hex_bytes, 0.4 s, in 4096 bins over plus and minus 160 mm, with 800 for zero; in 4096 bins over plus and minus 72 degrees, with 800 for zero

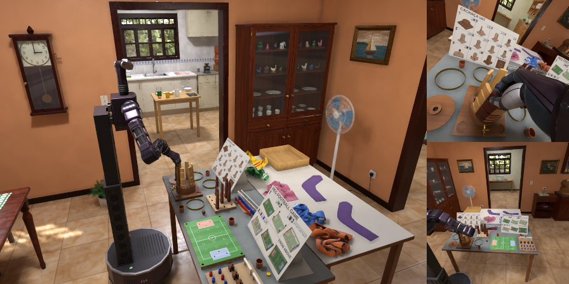R -280 890 1797, 0 96 26, 100 0 -3, 3, tips 15 34 104, 19 51 104, 4 49 102, -9 34 56, -18 33 50. Base. Camera 1127, -1 38 93, 100 2 0

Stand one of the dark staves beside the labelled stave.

7FA83180C800800800FFF800800800800800800800800800800800800800800800800800800
